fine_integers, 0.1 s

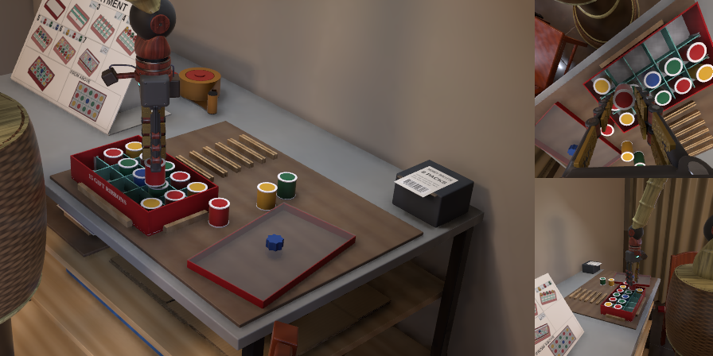R 389 -160 131, 1 -1 -100, 64 77 0, 39. Base. Camera -626 -1236 913, 69 54 -49, 64 -76 7
38887,-15980,13132,10577,29415,-63,3897,0,0,0

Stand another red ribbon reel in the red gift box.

36053,-14227,13136,10614,29496,-11,3011,17,-1,0
